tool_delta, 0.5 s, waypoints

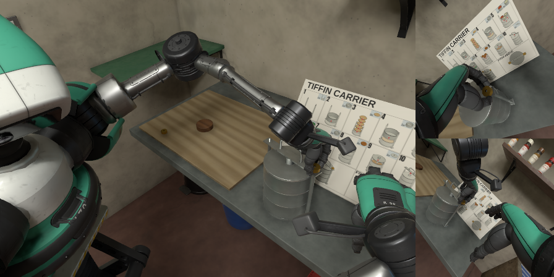R 222 428 319, 14 92 36, 34 -39 86, 96, tips 15 -12 123, 21 106 124, 4 106 125, -13 107 122, -28 104 102. L 209 501 516, 3 100 3, -68 4 -73, 21, tips 14 -29 125, 24 -65 126, 7 -65 125, -10 -40 66, -21 -39 59. Base. Camera 706, -6 60 80, 99 10 0

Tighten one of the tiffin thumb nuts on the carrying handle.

R500500500t500500500i500500500r500500500 L500500500500500504482t504477491i498512495m499511495r500500495l501499496 B500500500
